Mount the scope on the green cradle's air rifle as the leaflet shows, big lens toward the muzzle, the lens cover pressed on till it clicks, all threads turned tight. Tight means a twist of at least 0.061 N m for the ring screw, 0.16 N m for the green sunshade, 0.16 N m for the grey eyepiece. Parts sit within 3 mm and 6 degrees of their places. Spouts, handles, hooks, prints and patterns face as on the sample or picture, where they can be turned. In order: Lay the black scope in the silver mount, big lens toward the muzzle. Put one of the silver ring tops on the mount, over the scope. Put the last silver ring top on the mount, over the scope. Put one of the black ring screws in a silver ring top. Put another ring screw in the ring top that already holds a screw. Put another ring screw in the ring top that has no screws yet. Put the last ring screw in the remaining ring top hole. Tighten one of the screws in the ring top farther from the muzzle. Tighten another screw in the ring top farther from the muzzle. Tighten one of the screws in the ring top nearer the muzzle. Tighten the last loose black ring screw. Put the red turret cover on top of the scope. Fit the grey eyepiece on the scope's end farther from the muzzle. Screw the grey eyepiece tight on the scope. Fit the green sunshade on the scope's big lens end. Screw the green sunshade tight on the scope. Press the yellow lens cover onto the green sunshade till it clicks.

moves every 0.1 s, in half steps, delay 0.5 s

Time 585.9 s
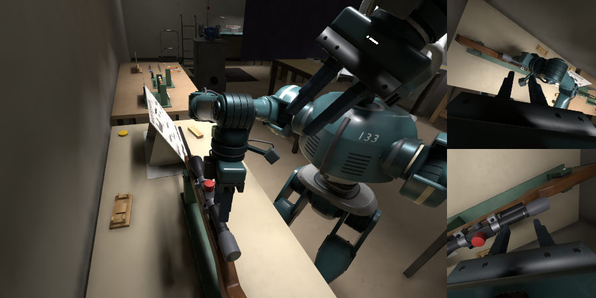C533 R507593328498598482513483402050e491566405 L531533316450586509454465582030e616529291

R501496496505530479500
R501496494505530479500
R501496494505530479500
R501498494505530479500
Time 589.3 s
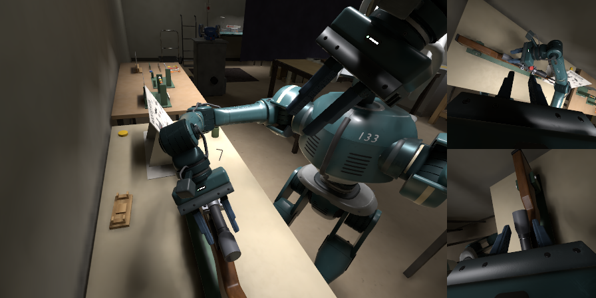C533 R511601316545581462412534468046e489579409 L530533316450586509454465582030e616529291

hold
R500500500
hold
R500500500500500500496
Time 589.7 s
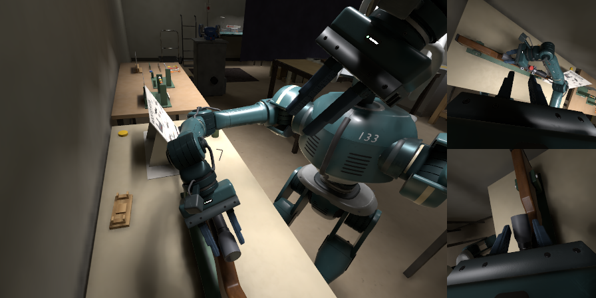C533 R514606314544581462411533468046e489581407 L530533316450586509454465582030e616529291

hold
R500500500500500498500
R500500500502500489500
R500500500505500479500
R500500500509500466500
R502500500510502460500
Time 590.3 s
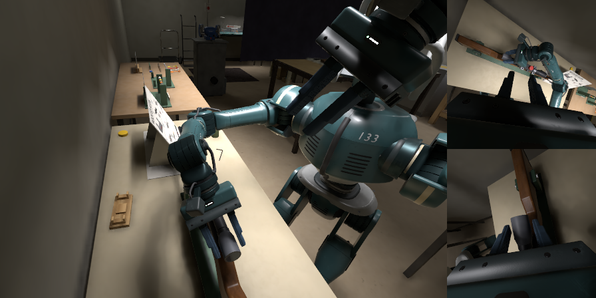C533 R514606314544581462411533468042e490581407 L530533316450586509454465582030e616529291

R502498500508502464500
R500500500506500475460
R500500500501500496460
R502502500494500515461
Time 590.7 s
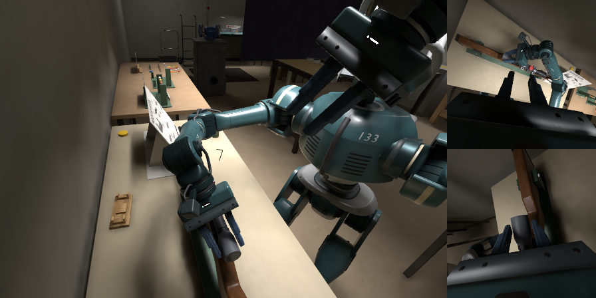C533 R514606314553577464416544469042e490584406 L530533316450586509454465582030e616529291

R498502498487500535500
R498504498482500552500
R496504499477500567500
R495504497472500578500
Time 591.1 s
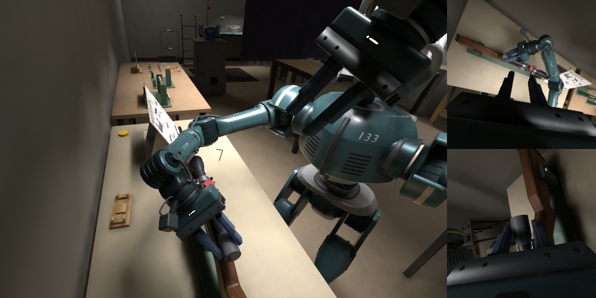C533 R514606314569565468428564473036e492586403 L530533316450586509454465582030e616529291

R495504497471500584500
R493502497470500588500
R493502497470500586500
R493502497473500580500
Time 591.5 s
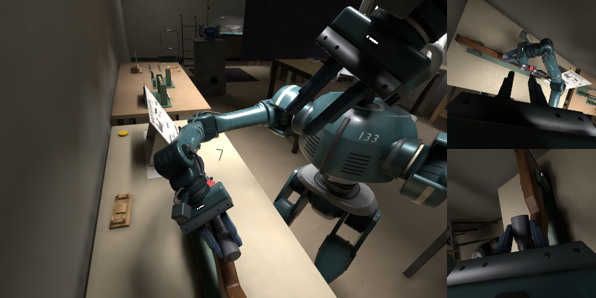C533 R514606314547579460412535467035e489582409 L531533317450586509454465582030e616529291

R493502497475500569500
R495500497479500558500
R495500497486500541500
R497502496491500522510
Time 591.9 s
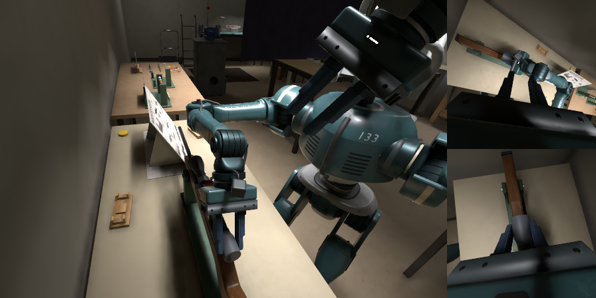C533 R513606313493580440412467467035e487575414 L531533317449586509454465582030e616529291

R498502498498500502507
R498504498506500485500
R498502500513500465500
R500502500518500448500
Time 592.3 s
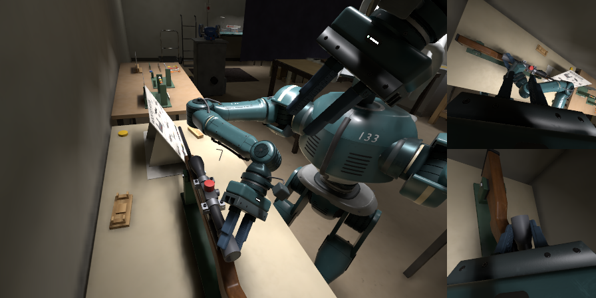C533 R513605313459555427439424476035e488576412 L531533316450586509454465582030e616529291

R502502502523500433500
R504502501528500422500
R506500501531500416500
R509500503530500412500
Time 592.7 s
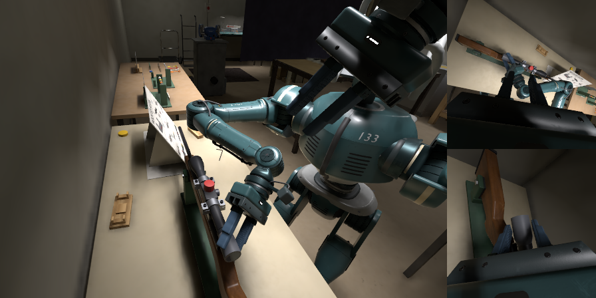C533 R513606313461557428437426476042e488576413 L530533316450586509454465582030e616529291

R509500503530500412500
R507500503529498416500
R506498501523498429500
R504498501519500442500
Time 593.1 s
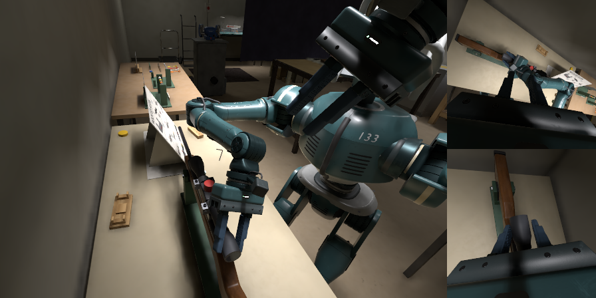C533 R513606313497581442410473466042e487576414 L530533317449586509454465582030e616529291

R502500502516500459500
R502500500510500476460
R500500500502500498460
R500500500494500515462
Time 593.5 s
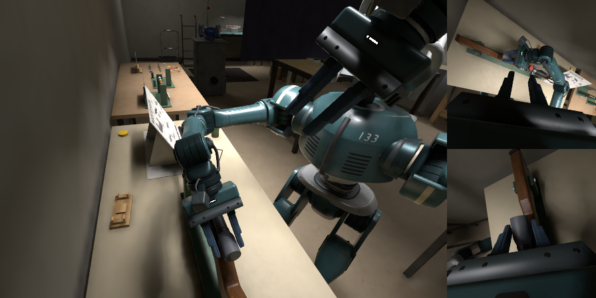C533 R514606314550577461414540468042e490583407 L530533316450586509454465582030e616529291

R498502498488502536500
R498502498482502552500
R496502499477500567500
R496502499472500578500
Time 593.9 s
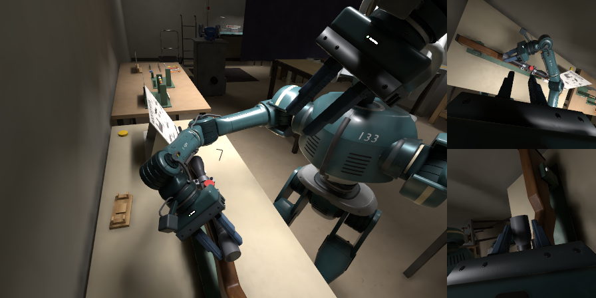C533 R514606314569565468428564473036e492586403 L530533316450586509454465582030e616529291

R493504497471500584500
R493502497470500586500
R493502497470500586500
R493502497473500580500
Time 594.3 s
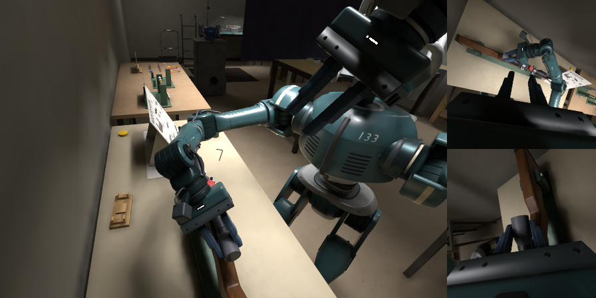C533 R514606314547579460412535467035e489581410 L530533317450586509454465582030e616529291

R493500497475500569500
R495500497479500558500
R496500499486500541500
R498500498492500524510
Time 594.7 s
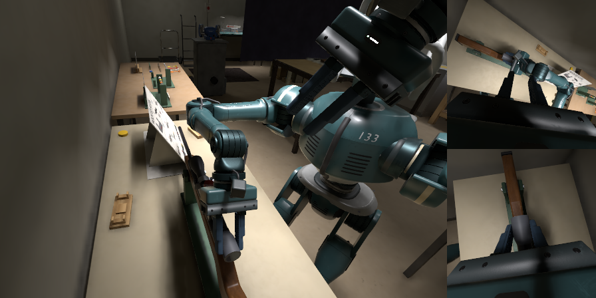C533 R513606313493580440412467467035e487573414 L531533317449586509454465582030e616529291

R498502498498500502507
R498504498506500485500
R498504500513500465500
R500502502518500448500
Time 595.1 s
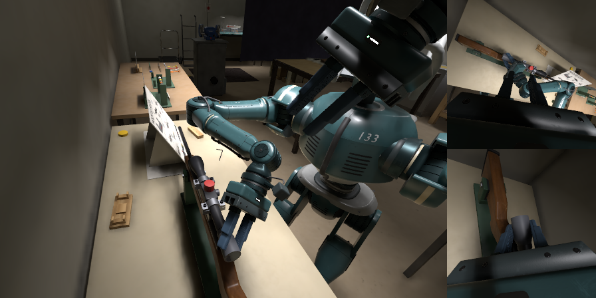C533 R513606313459555427439424476035e488574411 L531533316450586509454465582030e616529291

R502502502523500433500
R504502501528500422500
R506500501530500414500
R508500501530500412500
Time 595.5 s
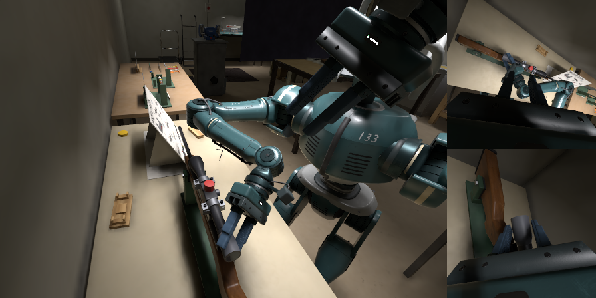C533 R512606313460557428437426476042e488574413 L530533316450586509454465582030e616529291

R509500503528498414500
R507500503527498419500
R506498501525500429500
R506498501520500440500
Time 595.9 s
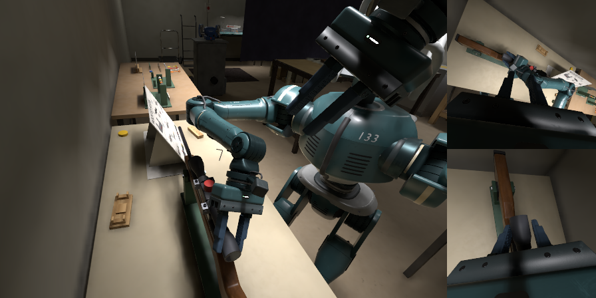C533 R513606313497581442410473466042e487575414 L530533316449586509454465582030e616529291

R502498502515500457500
R500500500508500476460
R500502500502500498460
R500502500495500517460
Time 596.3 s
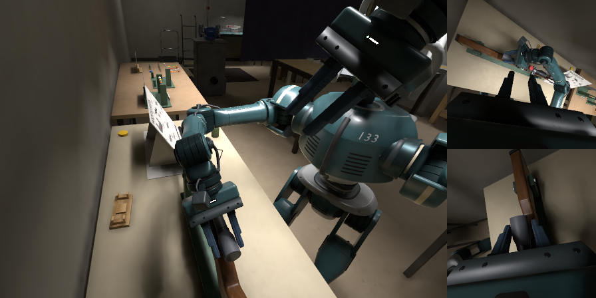C533 R514606314550577461414539468042e490582407 L530533316450586509454465582030e616529291

R498502500488500536500
R498502498482500552500
R496504499477502567500
R496504499474502577500
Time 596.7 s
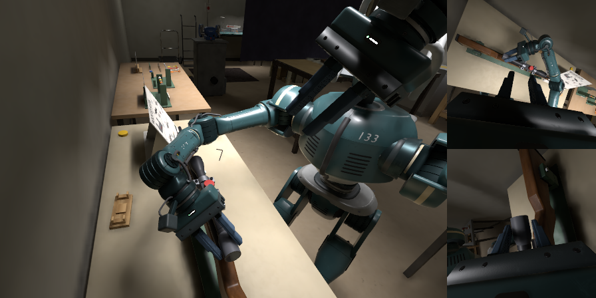C533 R514606314569564468428564473037e491585404 L530533316450586509454465582030e616529291

R494502499471500584500
R493502497470500586500
R493502497472500586500
R493502497473500581500
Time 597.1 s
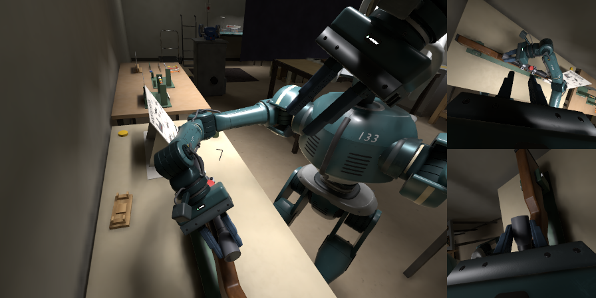C533 R514606314547579460412535467035e489580410 L530533317450586509454465582030e616529291

R494500499475500569500
R496500499479500558500
R496500499486500541500
R498500498492500526500
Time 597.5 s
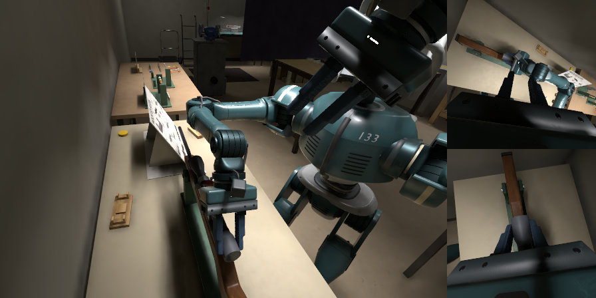C533 R513606313493580440412467467035e487572415 L531533317449586509454465582030e616529291

hold
R498502498498500502500
hold
hold
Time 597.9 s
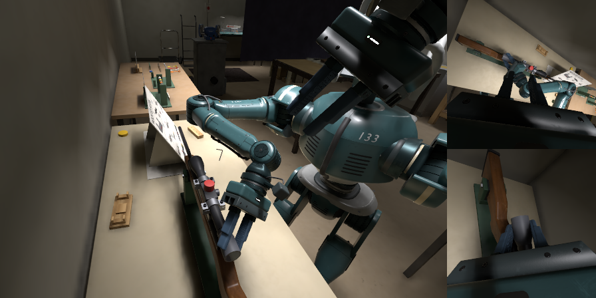C533 R513606313459555427439424477035e488573412 L531533316450586509454465582030e616529291

R498502498503500491510
R498502498507500481507
R500502500513500465500
R502502502518500448500
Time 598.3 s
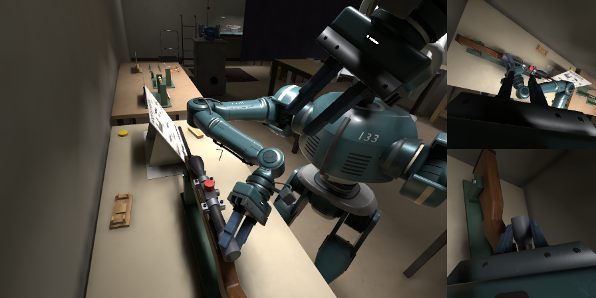C533 R513605313455550426445419479035e488574411 L531533317449586509454465582030e616529291

R502502502523500433500
R504502501528500422500
R506502501528500414500
R508500501530500412500
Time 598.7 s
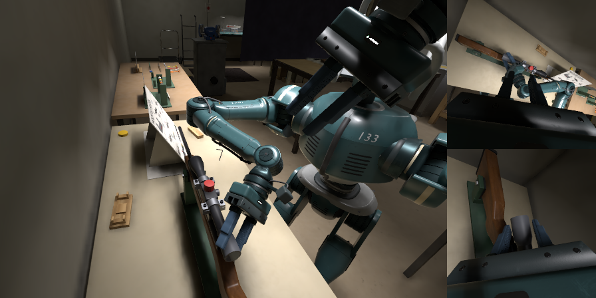C533 R512606313463560429434429475042e488573413 L530533316450586509454465582030e616529291

R509500503530498414500
R509498503529498418500
R506498501524500427500
R504498501520500440500
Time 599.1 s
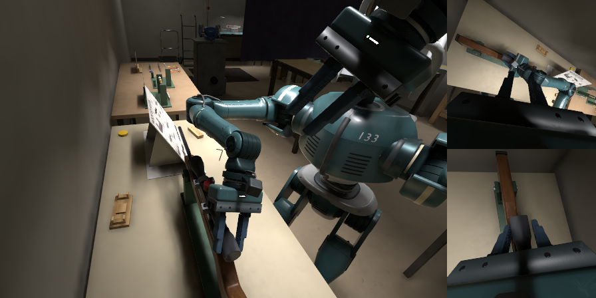C533 R513606313504583444408482466042e487574414 L531533316449586509454465582030e616529291

R502500502514500459500
R500500500509500478460
R500500500502500498460
R500502500494500515463
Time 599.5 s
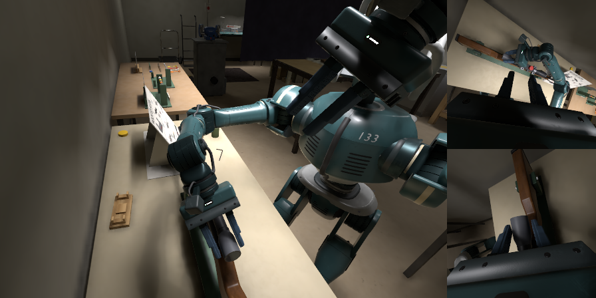C533 R514606314555575463417546469042e490581407 L530533316450586509454465582030e616529291

R498502498487502535500
R498502498482502552500
R496504499477500567500
R496504499472500578500
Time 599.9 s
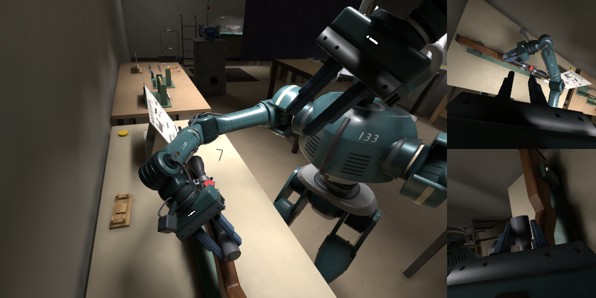C533 R514606314569565468427563472036e491584404 L530533316449586509454465582030e616529291

R493504497471500584500
R493502497472500588500
R493502497472500586500
R493502497473498581500
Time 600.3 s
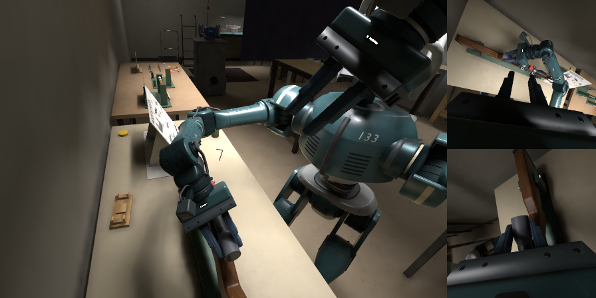C533 R514606314541581457410528467035e488579410 L530533317450586509454465582030e616529291

R493500497477500571500
R495500497481500558500
R496500499486500541500
R498500498492500524510
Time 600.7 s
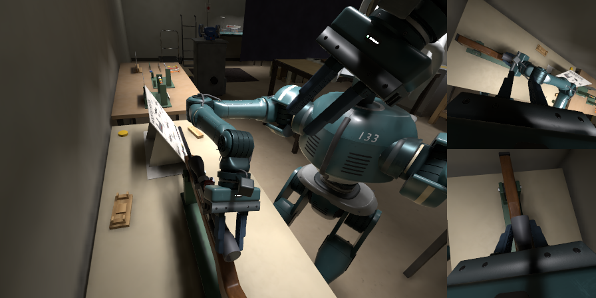C533 R513606313487577438414460468035e487571415 L531533317449586509454465582030e616529291

R498502498499500504507
R498502498506500485500e499490506
R498502500513500465500
R500502500520500448500
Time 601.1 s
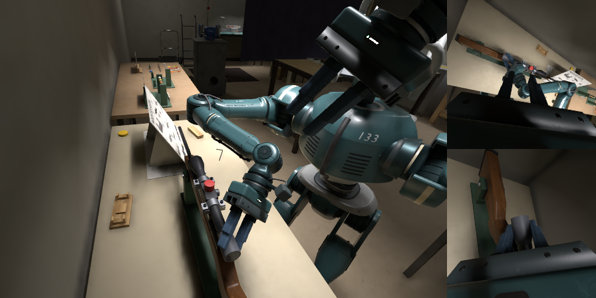C533 R513605313458553427441422478035e488572411 L531533316450586509454465582030e616529291

R502502502523500433500
R504502501526500423500
R506502501528498414500
R509500503530498412500
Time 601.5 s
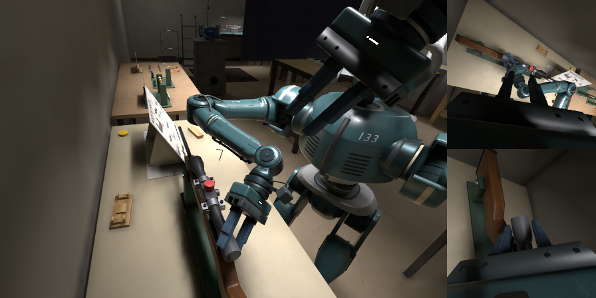C533 R512606313463560429434429475042e488570413 L530533316450586509454465582030e616529291

R509498503530498414500
R509498503529500418500
R506500501524500427500
R504500501520500440500
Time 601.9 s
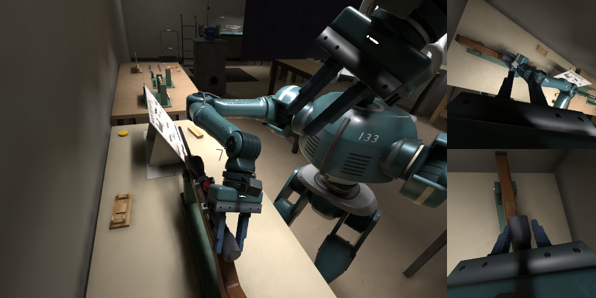C533 R513607313504583444408482466042e487572415 L531533317449586509454465582030e616529291

R502498502516500459500
R500498500509500478460
R500500500502500498460
R500502500494500515463
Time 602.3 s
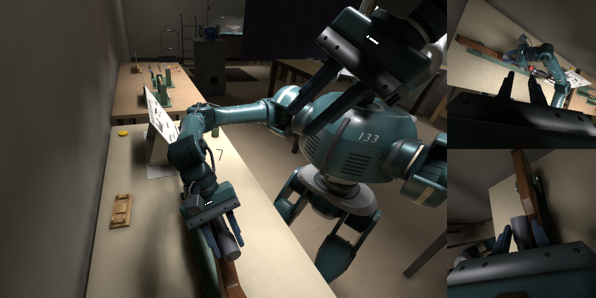C533 R514606314555575463417545469042e489580408 L530533316450586509454465582030e616529291

R498502500487500535500
R498504498482500552500
R496504499477500567500
R496504499472500578500
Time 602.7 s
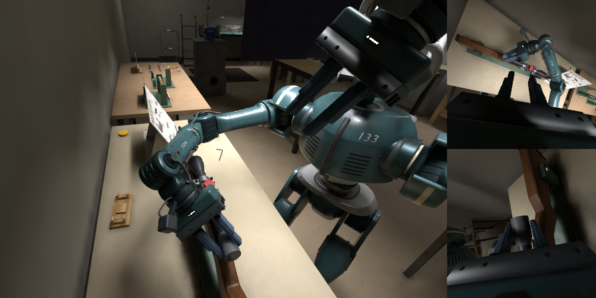C533 R514606314568566468427563473036e491583404 L530533316450586509454465582030e616529291

R493504497471500584500
R493504497470500586500
R493502497472500586500
R493502497473500581500
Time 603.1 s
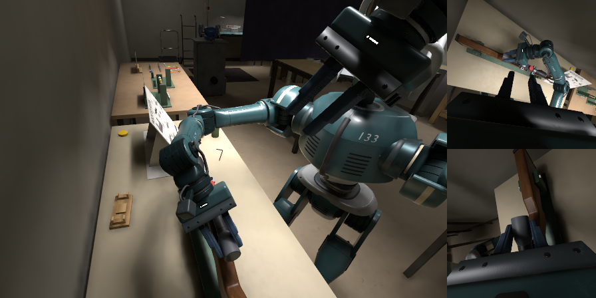C533 R514606314540581458410527467035e488577410 L531533317450586509454465582030e616529291

R493502497477500571500
R495500497481500558500
R496500499486500541500
R496500499492500524500
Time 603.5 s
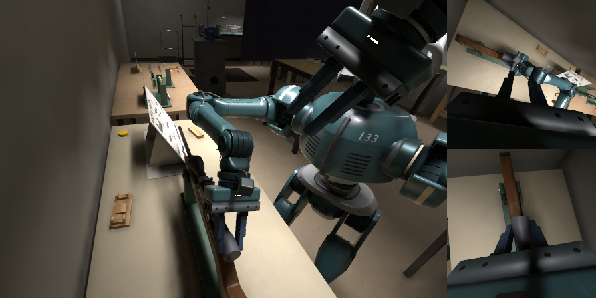C533 R513606313487577438414459468035e487569415 L531533317449586509454465582030e616529291

R498502498496500511500
R498502498499500504500
hold
hold
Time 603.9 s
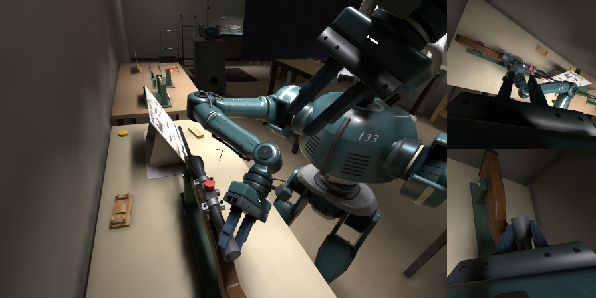C533 R513605313458553427441422478035e488569411 L530533316450586509454465582030e616529291

R498502498505500491510
R498502498509500480507
R498502498512500464500
R500502502518500448500
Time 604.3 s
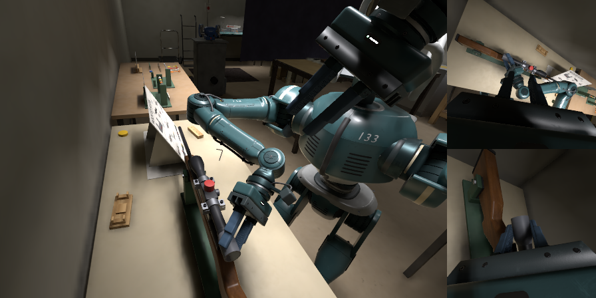C533 R513605313455549426446419479035e488570411 L531533317449586509454465582030e616529291

R504504501523500433500e497490517
R504502501526500423500
R506500501529500416500
R509500503532498412500
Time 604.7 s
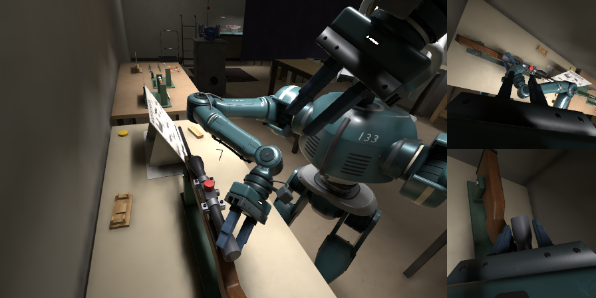C533 R512606313463560429434429475045e488569413 L530533316450586509454465582030e616529291

R509500503530498412500
R509498503527500419500
R506498501525500429500
R504498501521500442500
